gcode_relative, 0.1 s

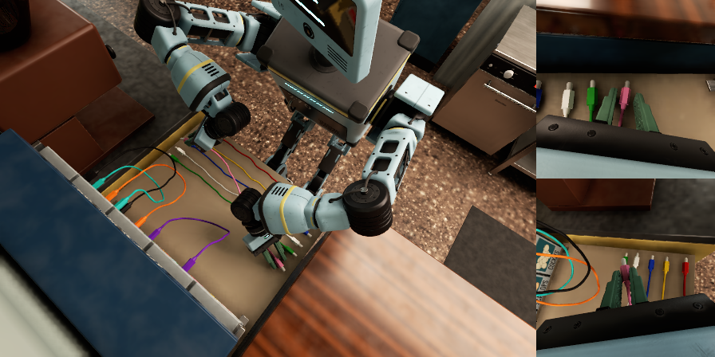R 450 -221 139, 27 -62 -74, -94 -35 -5, 14. L 547 198 19, 17 70 -69, 97 -25 -1, 28. Base. Camera 734 234 899, -39 -23 -89, -61 79 7

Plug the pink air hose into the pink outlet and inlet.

T1 G91 G1 X0.0 Y0.0 Z0.0 A0.0 B0.0 C0.0 S0.0
